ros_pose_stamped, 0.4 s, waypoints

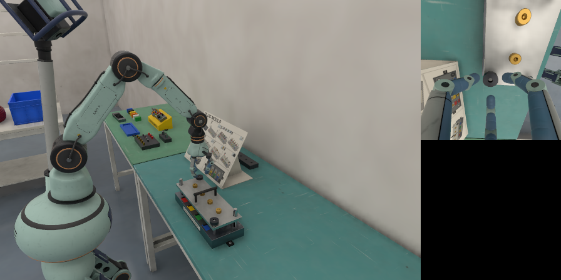R 469 -53 130, 0 -1 -100, -90 44 0, 48, tips 0 -32 147, 28 16 147, -28 16 147. Base. Camera -20 -1075 765, 44 81 -39, 88 -48 -2
pose: {position: {x: 0.4690, y: -0.0534, z: 0.1300}, orientation: {x: 0.527, y: -0.850, z: 0.004, w: 0.002}}
gripper: {position: 0.0477}
thumb: {thumb_x: 0.0000, thumb_y: -0.0316, thumb_z: 0.1469}
index: {index_x: 0.0278, index_y: 0.0157, index_z: 0.1467}
middle: {middle_x: -0.0278, middle_y: 0.0161, middle_z: 0.1468}
base: {forward: 0.0000, left: 0.0000, turn_left: 0.000}

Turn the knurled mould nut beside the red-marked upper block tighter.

pose: {position: {x: 0.4692, y: -0.0532, z: 0.1064}, orientation: {x: 0.522, y: -0.853, z: 0.002, w: 0.000}}
gripper: {position: 0.0478}
index: {index_x: 0.0280, index_y: 0.0157, index_z: 0.1467}
middle: {middle_x: -0.0280, middle_y: 0.0161, middle_z: 0.1467}
base: {forward: 0.0001, left: 0.0000, turn_left: 0.000}
